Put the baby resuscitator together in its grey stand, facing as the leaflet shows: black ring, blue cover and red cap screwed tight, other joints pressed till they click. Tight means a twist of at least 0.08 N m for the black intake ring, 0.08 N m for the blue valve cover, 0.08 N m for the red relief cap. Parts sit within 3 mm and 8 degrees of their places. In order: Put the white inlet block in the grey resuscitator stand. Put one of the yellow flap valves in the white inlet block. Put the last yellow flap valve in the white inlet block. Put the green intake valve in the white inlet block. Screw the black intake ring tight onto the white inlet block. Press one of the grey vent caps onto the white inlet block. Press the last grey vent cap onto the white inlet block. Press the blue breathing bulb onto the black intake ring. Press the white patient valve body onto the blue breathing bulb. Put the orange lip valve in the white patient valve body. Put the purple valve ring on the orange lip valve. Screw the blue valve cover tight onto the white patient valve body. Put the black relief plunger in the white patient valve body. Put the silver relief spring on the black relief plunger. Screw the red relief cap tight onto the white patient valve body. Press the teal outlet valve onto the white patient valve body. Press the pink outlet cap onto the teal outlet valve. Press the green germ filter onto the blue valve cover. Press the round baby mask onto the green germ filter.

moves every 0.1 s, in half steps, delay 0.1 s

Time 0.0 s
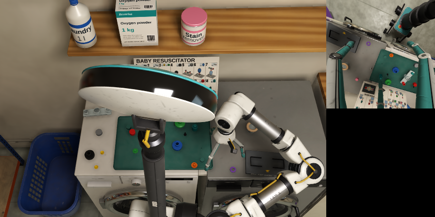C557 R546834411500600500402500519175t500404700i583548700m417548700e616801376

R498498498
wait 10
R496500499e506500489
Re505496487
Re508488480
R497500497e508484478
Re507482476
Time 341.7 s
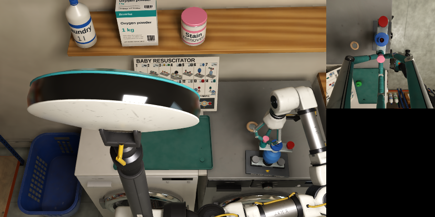C557 R594826421500600500446500416019t500484698i515508699m487508699e618787343

hold
Rt500517494i473486487m525484488
hold
hold
hold
Ri475485489m527487488
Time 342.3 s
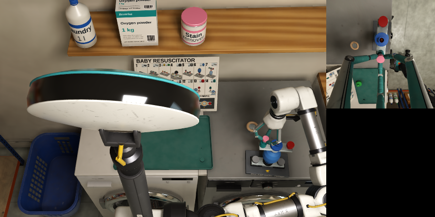C557 R594826422500600500446500416019t500484698i513509699m486507699e618787343

R498498498
R498504498
R496510498
R496514498
R496510498500492500500
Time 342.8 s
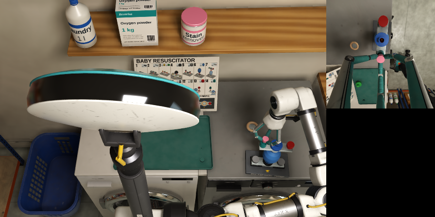C557 R594827422500600500446500416019t500484698i513509699m486507699e619787343

R498506498500472500500
R498502498500450500500
R498500500502438500500
R498498500502434500500
R496498498500434500500
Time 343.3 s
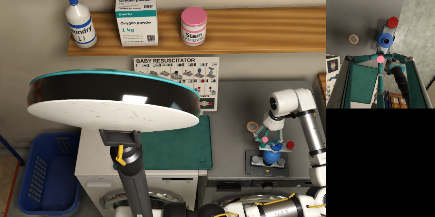C557 R594829422500600500473500404019t500484698i513509699m486507699e619787343

R494498496500432500500
R496498494500432500500
R498498494500432500500i476484488m528486487
R502498496500434500500
R502498498500434500500
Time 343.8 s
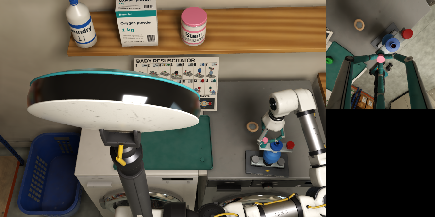C557 R594829421500600500525500403019t500484698i514508699m487508699e619788342

R498500500500434500500
R496500498500440500500i474486488m526485488
R496500498500460500500
hold
hold
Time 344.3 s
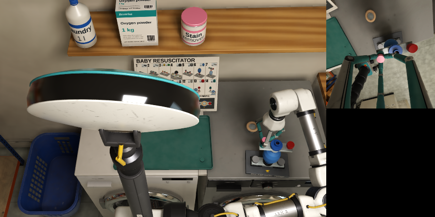C557 R594830422499600500562500422019t500484698i514508699m487508699e619788343

R496496498
hold
R496498498
R498504498
R498508498
R498512498
R496514498
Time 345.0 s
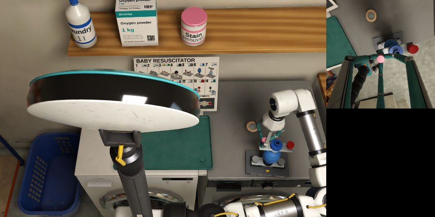C557 R594831422499600500563500422019t500484698i514508699m487508699e619788342

R496514498
R498514498
R500514498500500500500
hold
hold
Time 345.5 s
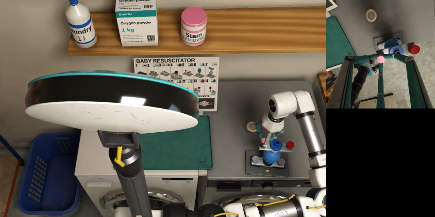C557 R593832422499600500563501422019t500484698i514508698m487508699e619788342

R500506500
R500500500
R498494500i474487489m525484488
R498490498
hold
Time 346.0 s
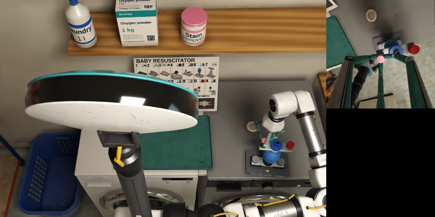C557 R594832422499600500563500422019t500484698i514508698m487508699e619788342

hold
hold
R496496498
R496498498t500513496i480489492m520488491
Rt500504499i493496498m507496498
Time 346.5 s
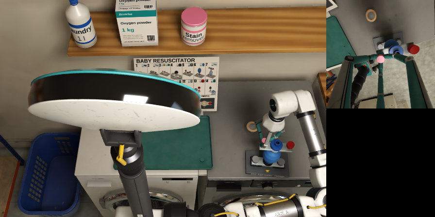C557 R594832422499600500563500422019t500484698i514508698m487508699e619788342

R498498498t500499500i501500500m499500500
Rt500499500i501501500m499500500
Rt500498500i501501500m499501500
Rt500498500i502501500m499501500
Rt500494500i505502500m494503500
Ri505503500m493504499
Rt500496501m495503500
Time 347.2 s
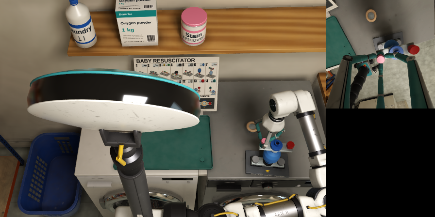C557 R594832422499600500563500422032t500477699i519511699m481511700e619788342

Ri502501500m498501500
hold
Rt500499500
hold
Ri500500501
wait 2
R496476498
R494454498i501500500
R476436504
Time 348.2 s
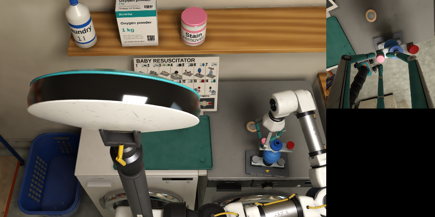C557 R594830422499600500563500422039t500474700i522513700m478513699e619788342

R455436509
R425470520
R402510526
R384544531e486496553
R372558536
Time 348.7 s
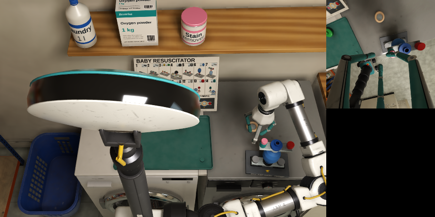C557 R580824426499600500563500422039t500474700i523513700m478513699e616788352

R369562542
R369564546
R372564556
R376562564
R381558575
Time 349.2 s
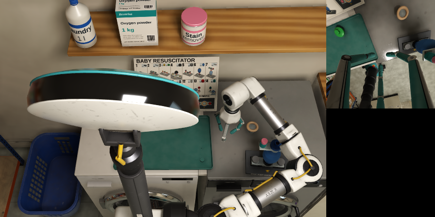C557 R552838437500600500563500422039t500474700i523513700m478513699e609790371

R386556583
R389554591
R393554592
R395552596
R397550596
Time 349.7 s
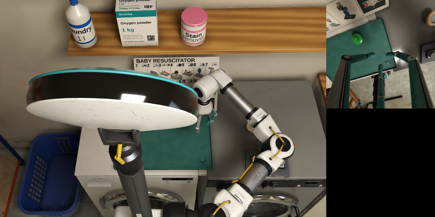C557 R527851457499600499563499422039t500474700i523513700m478513699e592795394

R403552592
R412554583
R434560561504502500500
R457566539
R479558520
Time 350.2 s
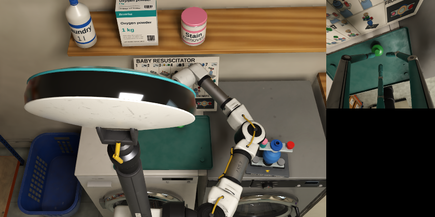C557 R508865475500600499563499422039t500474700i523513700m478513699e570800410

R492544507502500500500
R498524500
hold
hold
R498498498
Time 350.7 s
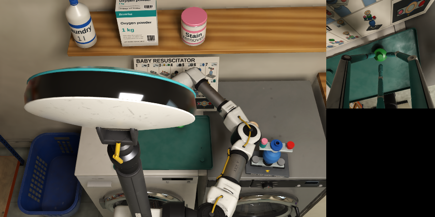C557 R507872477500600500562500422039t500474700i523513700m478513699e567804411

hold
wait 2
R496510496
R494520496
R496528496
R498524498
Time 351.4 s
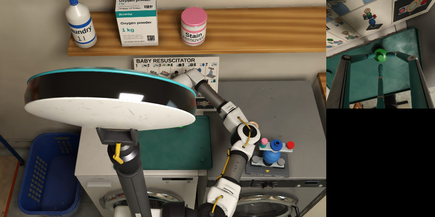C557 R506875477500600500562500422039t500474700i523513700m478513699e567805411

hold
R498504498
hold
Rt500505500i495497500m504498500
hold
Rt500505500i495497500m504498500
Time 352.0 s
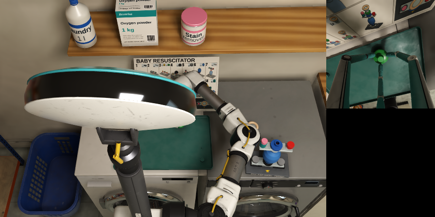C557 R506878477500600500562500422037t500475700i522512700m479512699e567806411

Rt500505500i495497500m504498500
Rt500505500i495497500m504498500
Rt500505500i495497500m504498500
Rt500505500i495497500m504498500
Rt500501500i499500499m504497500
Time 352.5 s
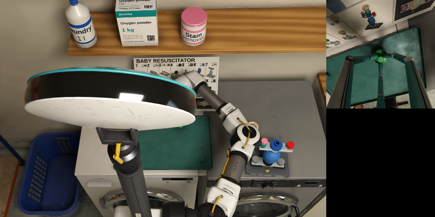C557 R506878477500600500562500422020t500484700i514507700m485509699e567806411

Rt500507498i490495496m508495497
Rt500515494i480489491m518489492
hold
hold
hold
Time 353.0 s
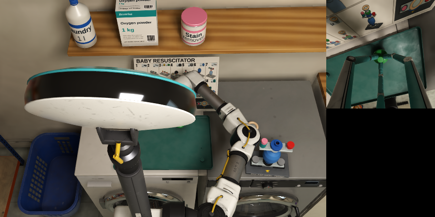C557 R506878477500600500562500422016t500486699i512507699m487509699e567806411

R498474498
R500448496
R513416485
R531398465
R560400443500498500500
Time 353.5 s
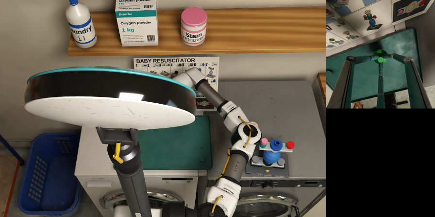C557 R507870476500600500562500422016t500486699i512507699m487509699e568803411

R585412425
R600424412t500515495i480487491m520488491
R605428406t500517494i477486490m523486490
R605428404498498500500t500519493i474484488m525485488e599468410
R605428406i474485488
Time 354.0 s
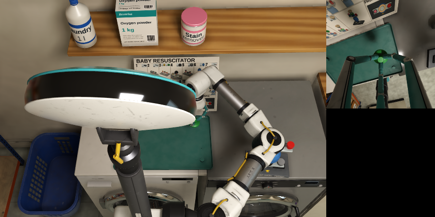C557 R525851461500600501563501422016t500486699i512507699m487509699e587795398

R607428408
R610426413498498498500m524484488
R614426419
R617422425
R619420433498498500500
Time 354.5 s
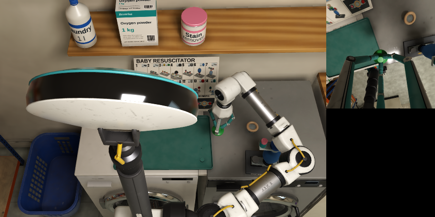C557 R550835441500600501564501423015t500486699i512507699m487508699e606789376

R620420441
R615424451498498500500e532478423
R609430460498498498500
R598434468
R588442473e512448441
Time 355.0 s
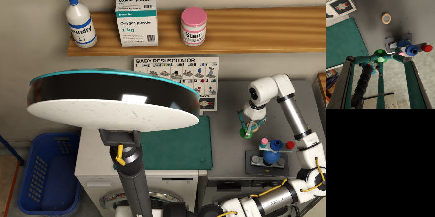C557 R577819428499600501565501424015t500486699i512507699m487508699e615784357

R580446476e510444441
R580454476e508454443
R594470473500498498500e508474445
R598498472e510496445
R575536478e511518455
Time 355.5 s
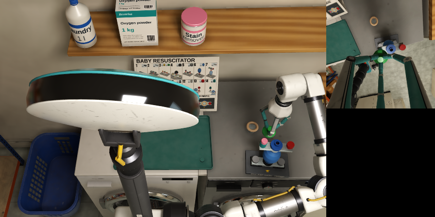C557 R597808423500600500566500425015t500486699i512507699m487508699e617774345

R541560487e511532461
R514562493
R502544498
R498522498
R496506498502500500500
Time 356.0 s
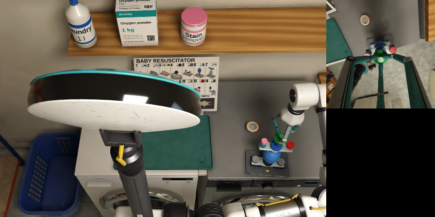C557 R608819420500600499566500425015t500486699i512507699m487508699e619778338

hold
hold
hold
hold
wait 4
R498504498498500500500
